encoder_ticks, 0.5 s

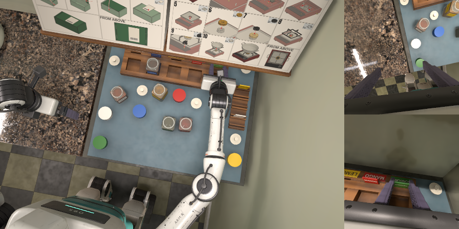R joints 93 30 -112 40 104 -29 5, 820 -340 79, 77 7 -64, 10 -100 0, 43. L joints 116 34 -81 87 -67 114 -120, 439 175 279, 0 0 -100, 0 -100 0, 128. Torso joints 371. Base. Camera 401 -239 1158, 15 3 -99, 26 -96 1
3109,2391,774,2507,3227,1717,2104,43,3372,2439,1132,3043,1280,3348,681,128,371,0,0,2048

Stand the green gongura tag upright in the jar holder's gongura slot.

3102,2375,795,2470,3248,1684,2060,33,3373,2438,1132,3043,1281,3348,682,128,371,0,0,2048
